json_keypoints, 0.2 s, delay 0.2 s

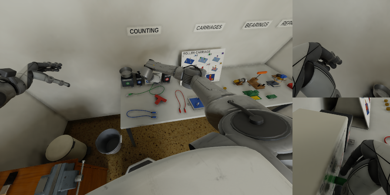R 762 -358 36, 48 0 -88, -26 -96 -14, 12, tips 16 30 122, 18 71 124, 7 47 76, -11 43 69. L 617 199 388, 36 -69 -63, -93 -27 -24, 104, tips 9 10 133, 25 -112 135, 7 -113 135, -11 -113 131. Base. Camera 127 -28 676, 58 -23 -78, -37 -93 0
{"right": {"points": [704.0, -357.3, 141.6, 765.9, -342.3, 38.6, 757.4, -373.4, 34.1], "thumb": [16.4, 30.3, 121.9], "index": [17.7, 70.6, 123.8], "middle": [6.8, 47.4, 75.8], "ring": [-10.9, 43.1, 68.7]}, "left": {"points": [573.7, 281.4, 463.2, 559.3, 182.1, 372.9, 674.6, 215.3, 402.7], "thumb": [8.8, 9.9, 133.1], "index": [24.9, -112.5, 134.8], "middle": [6.5, -112.5, 135.3], "ring": [-11.4, -113.2, 131.3]}, "base": [0.0, 0.0, 0.000]}

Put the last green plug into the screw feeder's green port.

{"right": {"points": [702.1, -356.8, 146.0, 763.9, -342.2, 43.0, 755.6, -372.5, 38.6], "thumb": [16.7, 31.2, 122.0], "index": [17.7, 70.3, 123.9], "middle": [6.8, 47.1, 79.6], "ring": [-11.0, 43.1, 71.3]}, "left": {"points": [573.6, 281.6, 463.0, 559.3, 182.3, 372.7, 674.6, 215.4, 402.6]}}
